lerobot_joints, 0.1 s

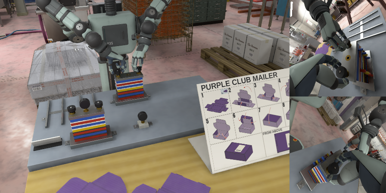R joints 141 25 35 109 3 -41 -87, 422 -53 172, 0 0 -100, -18 98 0, 38, tips 13 14 105, 20 65 106, 5 65 105, -9 34 55. L joints 150 25 40 129 22 -1 -32, 420 54 171, -1 0 -100, -74 67 1, 39, tips 13 -13 104, 20 -65 106, 5 -65 105, -8 -34 55. Torso joints 667. Base. Camera 1526 -209 648, -84 22 -49, 28 96 -4
{"right_j1.pos": 140.5, "right_j2.pos": 24.9, "right_j3.pos": 35.1, "right_j4.pos": 109.3, "right_j5.pos": 3.2, "right_j6.pos": -41.4, "right_j7.pos": -87.4, "right_grip.pos": 48, "right_thumb_x.pos": 12.6, "right_thumb_y.pos": 14.0, "right_thumb_z.pos": 104.9, "right_index_x.pos": 19.6, "right_index_y.pos": 65.0, "right_index_z.pos": 105.6, "right_middle_x.pos": 5.1, "right_middle_y.pos": 64.9, "right_middle_z.pos": 105.1, "right_ring_x.pos": -8.8, "right_ring_y.pos": 34.0, "right_ring_z.pos": 54.9, "left_j1.pos": 150.0, "left_j2.pos": 24.7, "left_j3.pos": 40.4, "left_j4.pos": 129.4, "left_j5.pos": 22.2, "left_j6.pos": -1.2, "left_j7.pos": -32.4, "left_grip.pos": 48, "left_thumb_x.pos": 12.9, "left_thumb_y.pos": -13.5, "left_thumb_z.pos": 104.5, "left_index_x.pos": 20.5, "left_index_y.pos": -65.1, "left_index_z.pos": 105.5, "left_middle_x.pos": 5.2, "left_middle_y.pos": -65.1, "left_middle_z.pos": 105.3, "left_ring_x.pos": -8.1, "left_ring_y.pos": -33.5, "left_ring_z.pos": 55.2, "t1.pos": 667.3, "forward.pos": 0.0, "left.pos": 0.0, "turn_left.pos": 0.0}

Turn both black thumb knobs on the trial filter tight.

{"right_j1.pos": 136.6, "right_j2.pos": 16.4, "right_j3.pos": 33.1, "right_j4.pos": 97.7, "right_j5.pos": -3.2, "right_j6.pos": -62.1, "right_j7.pos": -106.3, "right_grip.pos": 47, "right_thumb_x.pos": 12.4, "right_thumb_y.pos": 13.7, "right_thumb_z.pos": 104.9, "right_index_x.pos": 19.6, "right_index_y.pos": 65.0, "right_index_z.pos": 105.6, "right_middle_x.pos": 5.1, "right_middle_y.pos": 65.2, "right_middle_z.pos": 105.0, "right_ring_x.pos": -8.7, "right_ring_y.pos": 33.9, "right_ring_z.pos": 54.9, "left_j1.pos": 153.7, "left_j2.pos": 14.8, "left_j3.pos": 43.6, "left_j4.pos": 132.2, "left_j5.pos": 31.9, "left_j6.pos": 4.8, "left_j7.pos": -2.2, "left_grip.pos": 49, "left_thumb_x.pos": 12.7, "left_thumb_y.pos": -13.6, "left_thumb_z.pos": 104.5, "left_index_x.pos": 20.5, "left_index_y.pos": -65.2, "left_index_z.pos": 105.5, "left_middle_x.pos": 5.1, "left_middle_y.pos": -65.5, "left_middle_z.pos": 105.3, "left_ring_x.pos": -8.1, "left_ring_y.pos": -33.5, "left_ring_z.pos": 55.1, "t1.pos": 667.3, "forward.pos": 0.0, "left.pos": -0.1, "turn_left.pos": 0.0}
